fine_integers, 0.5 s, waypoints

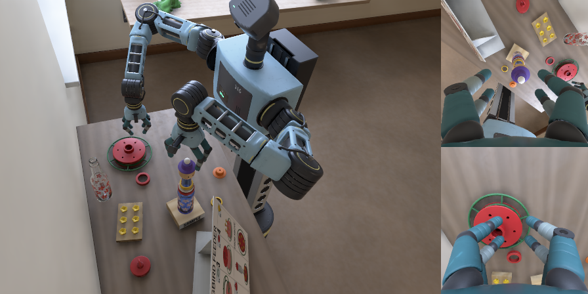R 388 -251 112, 0 0 -100, -95 31 0, 35, tips 19 -26 131, 19 25 131, -19 26 131, -19 -26 131. L 381 168 409, 0 0 -100, 52 -86 0, 72, tips 19 44 131, 19 -44 131, -19 -44 131, -19 44 131. Base. Camera 666 672 1162, -40 -50 -77, -85 52 10
38819,-25129,11188,-18492,25359,2,3509,1856,-2593,13104,1857,2536,13087,-1857,2553,13102,-1857,-2591,13110,38112,16821,40878,30258,8398,-19,7183,1872,4404,13120,1857,-4399,13135,-1857,-4352,13122,-1857,4397,13090,0,0,0

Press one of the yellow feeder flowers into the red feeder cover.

38808,-25044,11222,-18490,25359,5,3504,1856,-2526,13123,1857,2580,13108,-1857,2618,13124,-1857,-2580,13117,38121,16975,40855,30246,8400,-13,7176,1849,4390,13132,1857,-4426,13134,-1857,-4382,13121,-1857,4391,13124,3169,14240,-790
